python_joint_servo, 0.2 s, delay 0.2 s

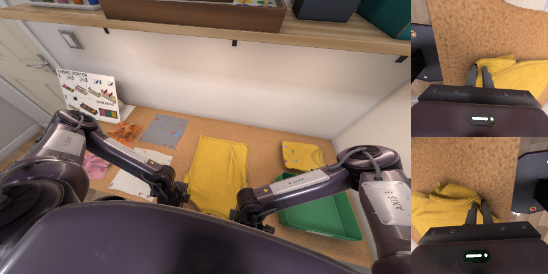R joints 73 20 -130 124 -62 -56 102, 248 -97 24, 31 1 -95, -95 -1 -31, 12. L joints 67 48 -126 129 -41 -61 62, 256 160 24, 31 1 -95, 95 1 31, 12. Torso joints 789. Base. Camera 125 20 711, 57 15 -81, 26 -97 0
right.servo_j([1.269, 0.345, -2.271, 2.168, -1.091, -0.983, 1.775])
right.gripper.move(0.012)
left.servo_j([1.162, 0.840, -2.204, 2.255, -0.710, -1.069, 1.083])
left.gripper.move(0.012)
torso.move(0.789)
base.move(0.000, 0.000, 0.000)

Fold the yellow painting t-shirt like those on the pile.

right.servo_j([1.274, 0.351, -2.237, 2.198, -1.155, -0.952, 1.820])
right.gripper.move(0.026)
left.servo_j([1.144, 0.856, -2.138, 2.286, -0.835, -1.052, 1.161])
left.gripper.move(0.029)
